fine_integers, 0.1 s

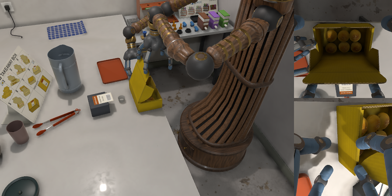R 631 -122 820, -2 60 -80, 69 59 42, 69, tips 0 -43 179, 44 2 179, 2 45 179, -43 0 179. L 553 23 1015, 1 0 -100, -73 69 0, 180, tips 0 99 178, 100 0 179, -1 -101 179, -100 0 179. Base. Camera 876 1126 1836, -18 -70 -69, -97 25 0
63145,-12219,82041,-10258,-25704,-8423,6875,0,-4337,17871,4439,183,17893,173,4498,17918,-4330,17,17888,55312,2301,101547,-12391,28791,-9,18032,0,9916,17849,9988,4,17861,-86,-10076,17895,-9998,-18,17870,0,0,0

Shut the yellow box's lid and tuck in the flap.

63148,-12223,81725,-10310,-25773,-8309,6590,0,-4294,17869,4240,-210,17892,-133,4197,17912,-4276,17,17879,51186,2248,99446,-12387,28894,83,17966,0,9934,17844,9998,4,17852,6,-9995,17916,-9999,5,17836,-1,1,3
